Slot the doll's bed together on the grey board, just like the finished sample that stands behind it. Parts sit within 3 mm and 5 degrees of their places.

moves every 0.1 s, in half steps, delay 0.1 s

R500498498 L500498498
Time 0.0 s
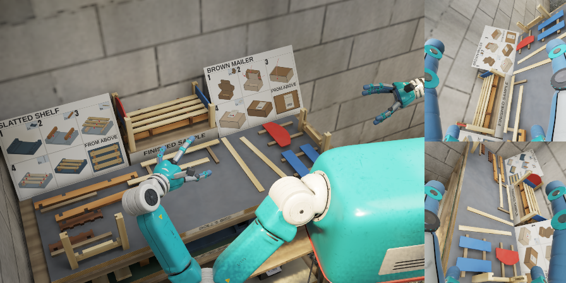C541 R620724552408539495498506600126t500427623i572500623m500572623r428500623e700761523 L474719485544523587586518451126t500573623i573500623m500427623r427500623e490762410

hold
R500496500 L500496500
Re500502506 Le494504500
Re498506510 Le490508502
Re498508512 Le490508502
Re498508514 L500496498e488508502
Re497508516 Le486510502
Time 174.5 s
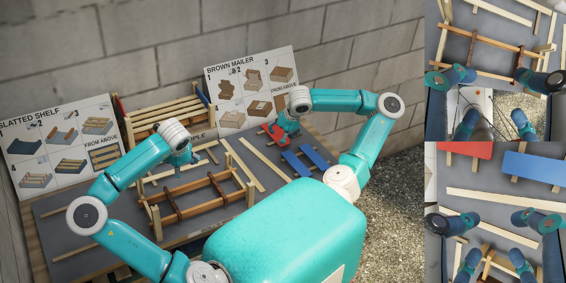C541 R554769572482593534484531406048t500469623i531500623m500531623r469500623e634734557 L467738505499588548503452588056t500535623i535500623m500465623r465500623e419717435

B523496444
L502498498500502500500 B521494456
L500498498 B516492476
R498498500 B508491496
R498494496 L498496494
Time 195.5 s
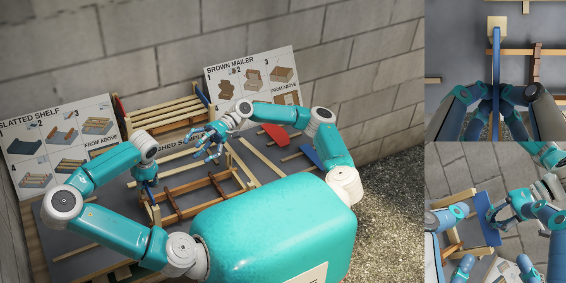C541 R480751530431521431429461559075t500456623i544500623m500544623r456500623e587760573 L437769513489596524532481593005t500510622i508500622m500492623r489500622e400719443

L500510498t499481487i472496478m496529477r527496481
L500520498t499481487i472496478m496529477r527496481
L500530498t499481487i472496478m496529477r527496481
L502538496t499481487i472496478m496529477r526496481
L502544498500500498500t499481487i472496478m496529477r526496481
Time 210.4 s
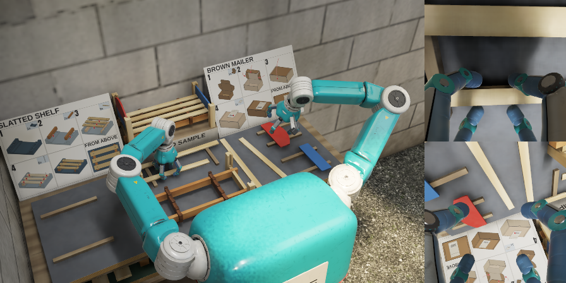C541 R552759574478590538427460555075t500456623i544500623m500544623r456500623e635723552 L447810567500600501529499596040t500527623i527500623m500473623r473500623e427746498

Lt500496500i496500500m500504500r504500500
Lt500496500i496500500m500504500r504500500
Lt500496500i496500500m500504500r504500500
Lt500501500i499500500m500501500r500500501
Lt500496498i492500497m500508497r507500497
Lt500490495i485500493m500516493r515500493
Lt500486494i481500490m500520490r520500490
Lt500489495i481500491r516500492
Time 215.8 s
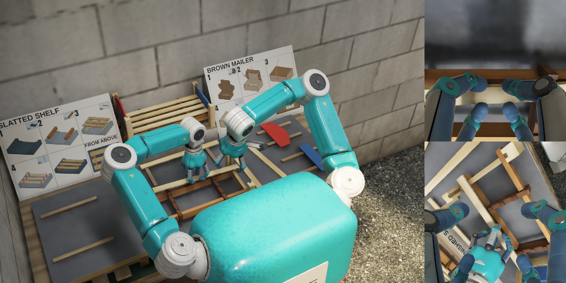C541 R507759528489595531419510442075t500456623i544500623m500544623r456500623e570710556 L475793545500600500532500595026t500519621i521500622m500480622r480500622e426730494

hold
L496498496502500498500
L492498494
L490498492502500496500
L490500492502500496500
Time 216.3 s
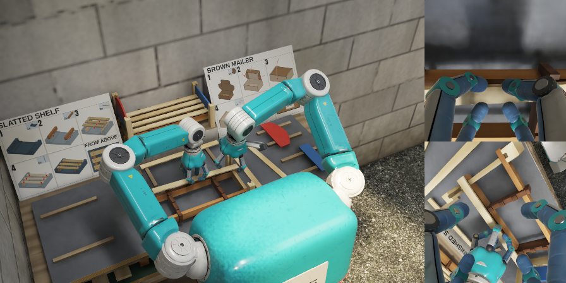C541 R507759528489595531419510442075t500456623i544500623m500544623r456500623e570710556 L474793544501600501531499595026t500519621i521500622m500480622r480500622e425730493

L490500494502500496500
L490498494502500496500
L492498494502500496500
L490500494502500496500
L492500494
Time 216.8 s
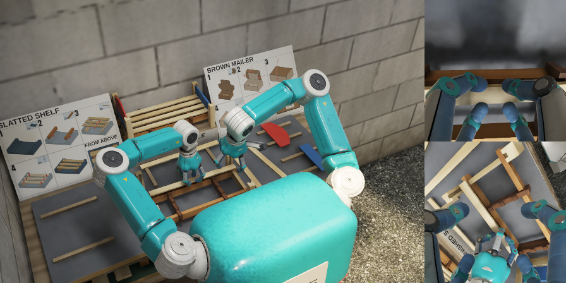C541 R507759528489595531419510442075t500456623i544500623m500544623r456500623e570710556 L472794543505600503532496595026t500519621i521500622m500480622r480500622e421731490

hold
L502498498
L502498500
L500500500
L498500502
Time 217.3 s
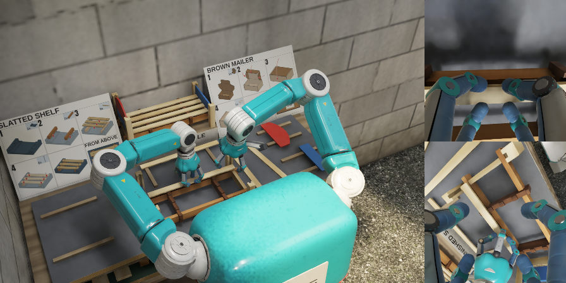C541 R507759528489595531419510442075t500456623i544500623m500544623r456500623e570710556 L471794542506600503532495595026t500519621i521500622m500480622r480500622e420732489

L500498500
L502498498
L502498496
L502498494
L502498496
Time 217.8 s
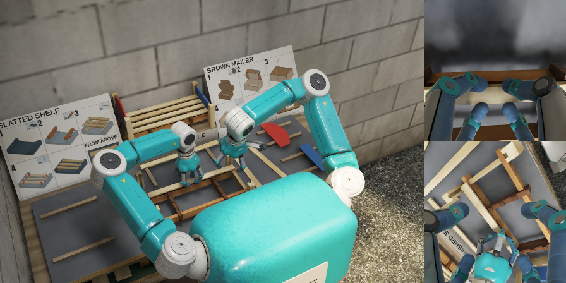C541 R507759528489595531419510442075t500456623i544500623m500544623r456500623e570710556 L471795542506600503532495595026t500519621i521500622m500480622r480500622e420732489

L500498500
L500498502
L500500502
hold
L502498496
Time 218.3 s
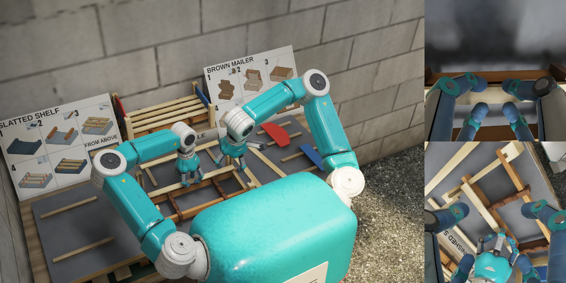C541 R507759528489595531419510442075t500456623i544500623m500544623r456500623e570710556 L471795543506600503531495595026t500519621i521500622m500480622r480500622e420732489

L502498496
hold
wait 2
L500498498
hold
hold
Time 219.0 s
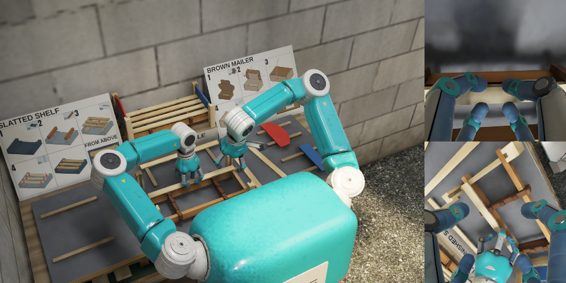C541 R507759528489595531419510442075t500456623i544500623m500544623r456500623e570710556 L471796542506600503532495595026t500519621i521500622m500480622r480500622e420732489

L498496498
hold
hold
L500498498
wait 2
Lt500491496
Lt500495498i489500495m500510495r510500495
Lt500504500i500500499m500499499r499500499
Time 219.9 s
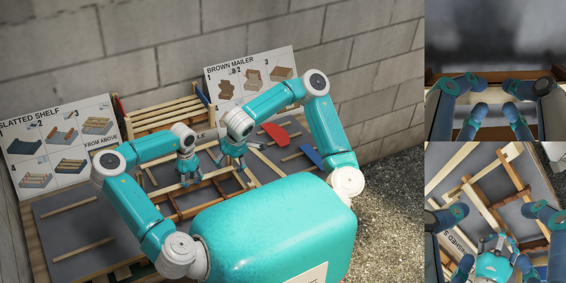C541 R507759528489595531419510442075t500456623i544500623m500544623r456500623e570710556 L470796542506600503532495595026t500519621i521500622m500480622r480500622e419732489

Lt500510502i508500501m500491501r491500501
Lt500511502i510500501m500490502r490500502
Lm500490502
Li505500501m500495501
Lt500501500i501500500
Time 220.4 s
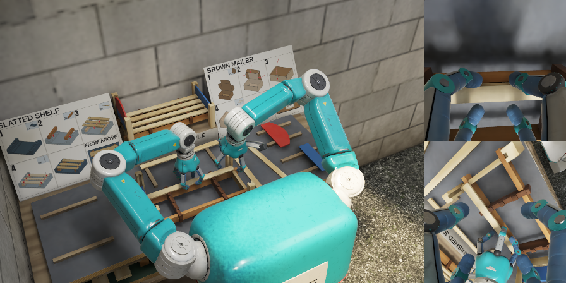C541 R507759528489595531419510442075t500456623i544500623m500544623r456500623e570710556 L470796542506600503532495595042t500528623i527500623m500473623r473500623e419732489

hold
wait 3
L502496498
L502490498
L500482498
L498470500500498500500
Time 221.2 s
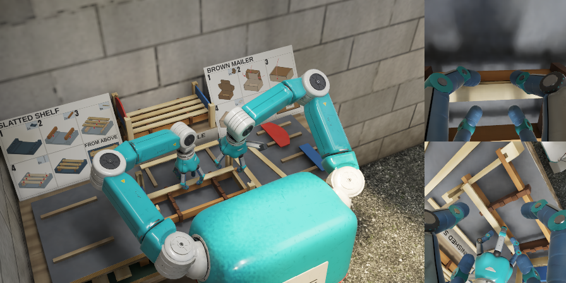C541 R507759528489595531419510442075t500456623i544500623m500544623r456500623e570710556 L470795542506600503532495595047t500530623i530500623m500470623r470500624e419732489

L498460504500494500500
L498460514502484500500
L495466528504472500500
L491480542504458498500
L486496552506448498500
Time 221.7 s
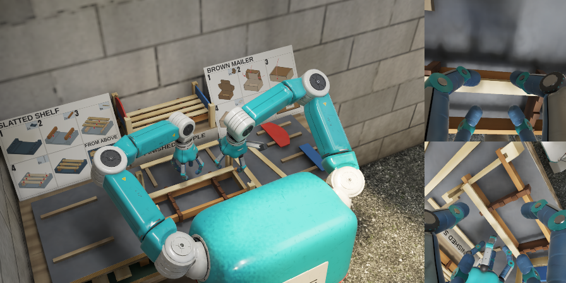C541 R507759528489595531419510442075t500456623i544500623m500544623r456500623e570710556 L469786546506600505520494598047t500530623i530500623m500470623r470500624e421728488

L486504560506440498500
L486506562506438498500
L486508562508438498500
L486508562508438498500
L484508563508436498500
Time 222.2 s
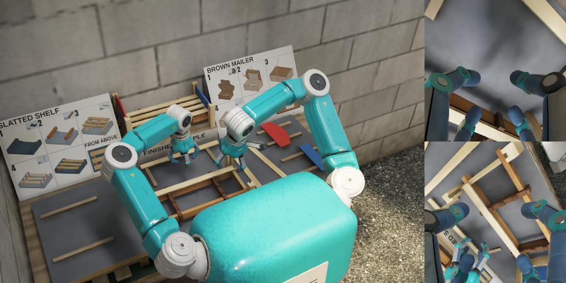C541 R507759528489595531419510442075t500456623i544500623m500544623r456500623e570710556 L465787562503599513466489593047t500530623i530500623m500470623r470500624e427729493

L486508564508438500500
L486508562508438500500
L486506562508438498500
L486506556506444498500
L488506550506450498500
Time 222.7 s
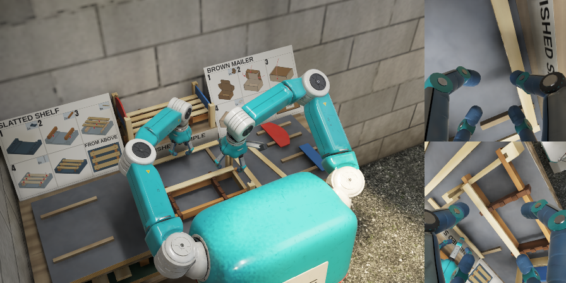C541 R507759528489595531419510442075t500456623i544500623m500544623r456500623e570710556 L460790579495598519419485557047t500530623i530500623m500470623r470500624e438733502

L493504536506464500500
L495502524504476500500
L498498510502488500500
L500498502
hold
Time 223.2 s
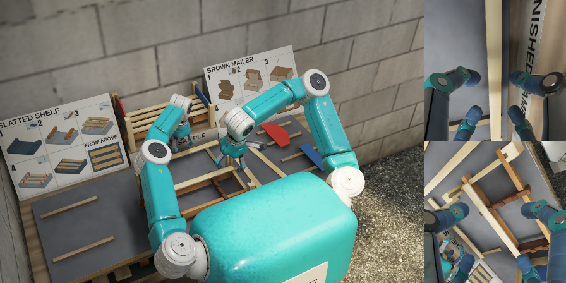C541 R507759528489595531419510442075t500456623i544500623m500544623r456500623e570710556 L458792588491598520406485530047t500530623i530500623m500470623r470500624e449738507

hold
L500512502t500502500i502500501m500499500r498500500
L496530504
L494546506500498498500i502500500
L494554508m500499500
L494554508
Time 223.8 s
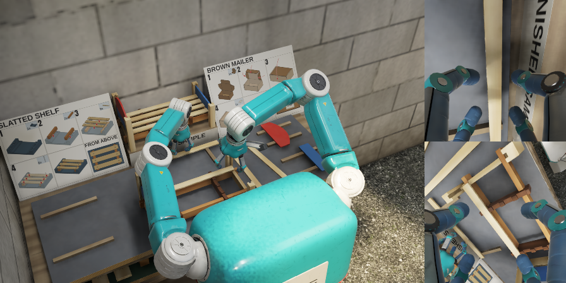C541 R507759528489595531419510442075t500456623i544500623m500544623r456500623e570710556 L457798589491598520406485529049t500532623i531500624m500469623r468500624e449742507

L496546506
L498530502498500500500
L504516496
L509504484494500498500
L511498474490500496500
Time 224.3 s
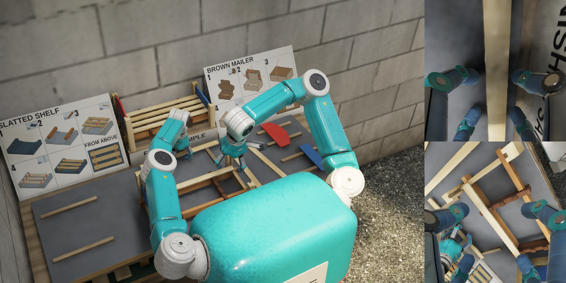C541 R507759528489595531419510442075t500456623i544500623m500544623r456500623e570710556 L456809590491598519405486529050t500532623i532500623m500468623r468500624e452750509

L515494466486500494500
L519492459484500491500
L521492459484500491500
L517494463486500494500
L513496472488500496500
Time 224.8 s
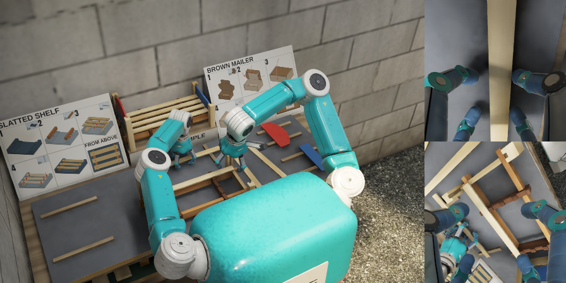C541 R507759528489595531419510442075t500456623i544500623m500544623r456500623e570710556 L460809581498600507405496530050t500532623i532500623m500468623r468500624e447748508

L509496482492500496500
L506496490
hold
L500496498
hold
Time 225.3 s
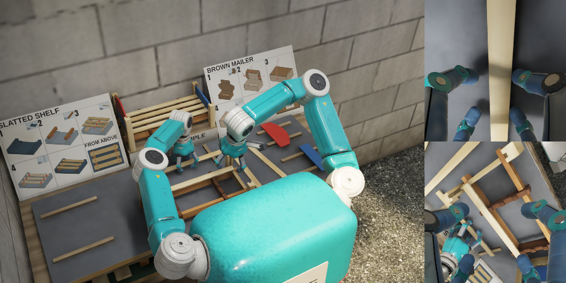C541 R507759528489595531419510442075t500456623i544500623m500544623r456500623e570710556 L462809577501600501405500531050t500532623i532500623m500468623r468500624e446747507

Lt500496500i496500500m500505500r505500500
L498498504t500495500i495500500m500506500r506500500
L498500508t500495500r506500500
Lt500495500i495500500m500506500r506500500
Lt500495500i495500500m500506500r506500500
L500496498t500495500i495500500m500506500r506500500
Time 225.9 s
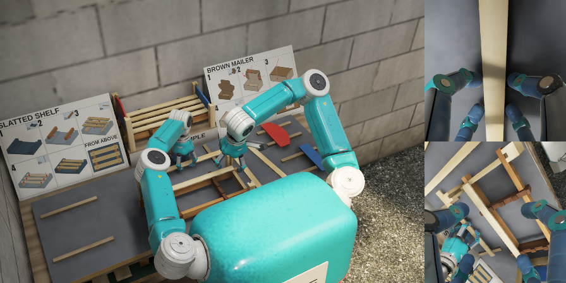C541 R507759528489595531419510442075t500456623i544500623m500544623r456500623e570710556 L462809578501600501405501531037t500526623i526500623m500475624r475500624e447748508

Lt500495500i495500500m500506499r507500499
Lt500499500i499500500m500502499r503500499
Lt500495498i492500497m500510496r510500496
Lt500490495i485500493m500517492r517500492
Lt500486493i480500490m500522489r522500489
hold
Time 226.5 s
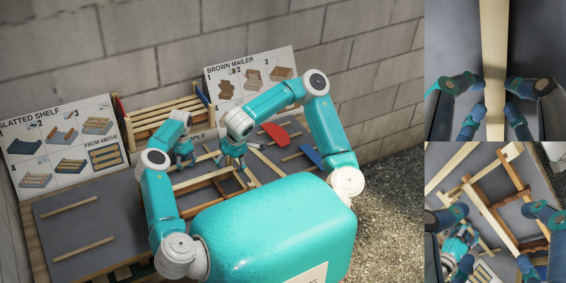C541 R507759528489595531419510442075t500456623i544500623m500544623r456500623e570710556 L462809578501600501405500531029t500521623i522500622m500478623r479500623e447748508

Li482500492m500520490r520500490
Li483500492
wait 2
R504500506498492504500 L500488498
R509504516496484508500 L500476498
R517508531494474512500 L502456494
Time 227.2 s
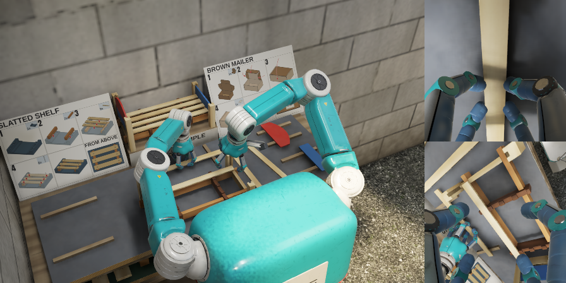C541 R508759529486595529421507439075t500456623i544500623m500544623r456500623e572711557 L462808578501600501405500531028t500521622i522500622m500479623r479500623e447748508

R523512543491464516500 L504438486
R526516553489456520500 L507422474
R530518559487450522500e615572536 L511412462e473432477
R530520561487448524500e617576524 L516412451
R528518561487446524500e610578514 L518416437498500502500
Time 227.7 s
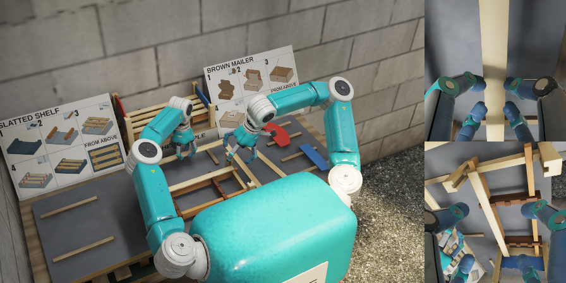C541 R513764542463592510450489414075t500456623i544500623m500544623r456500623e594725567 L464789572501600501405500531028t500521622i522500622m500479623r479500623e443735504

R528518561489446524500 L523434425
R528518561489448524500 L527458415
R524518557489452522500 L529488405
R520516549491458520500 L529514401498502498500
R515510535493468516500 L527534411
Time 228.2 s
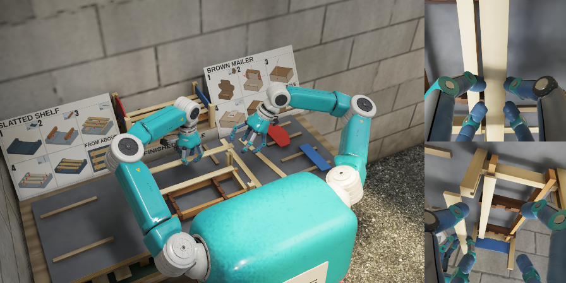C541 R520769558447582479498474404075t500456623i544500623m500544623r456500623e617745569 L471779550500600501405500531028t500521622i522500622m500479623r479500623e432720492

R511506522496478510500 L525546423
R506502510498488504500 L518550445
L509544464
L505532484
L502518494
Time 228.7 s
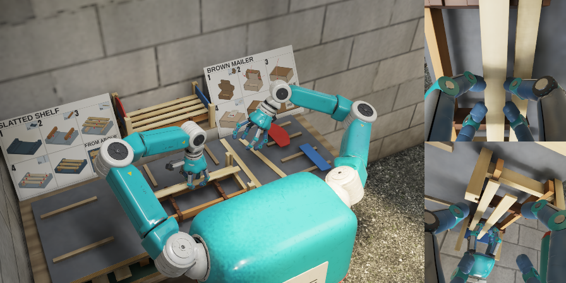C541 R522771562446578469513471405075t500456623i544500623m500544623r456500623e619751568 L476791535500600501405500532028t500521622i522500622m500479623r479500623e425721488

L502508498
hold
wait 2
L498498498
L494500496
L492502494
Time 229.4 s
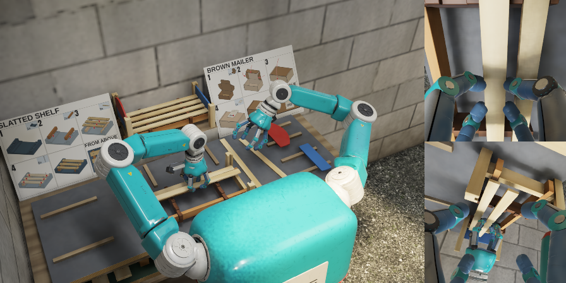C541 R522771562446578469513471405075t500456623i544500623m500544623r456500623e619751568 L476793535501600500405500532028t500521622i522500622m500479623r479500623e425722489

L492502494502500500500
L492504494
L492504494502502498500
L492502494
L492500496
